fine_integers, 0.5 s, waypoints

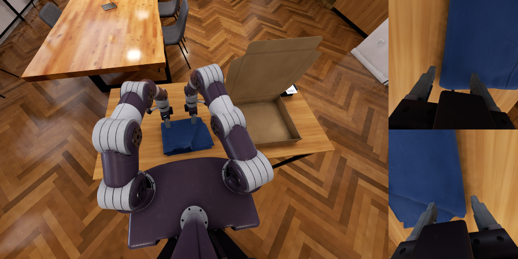R 490 -69 57, -15 -1 -99, 99 4 -15, 70. L 483 97 55, -15 0 -99, -99 -3 15, 71. Base. Camera 7 -9 838, 45 -7 -89, -14 -99 0
48991,-6868,5692,-21016,-21855,1660,7000,48350,9665,5495,21714,-21147,-1602,7050,0,0,0

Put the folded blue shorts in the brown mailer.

48535,-6911,2037,-21046,-21853,1622,7000,47916,9492,1830,21742,-21137,-1593,7050,1,4,-4
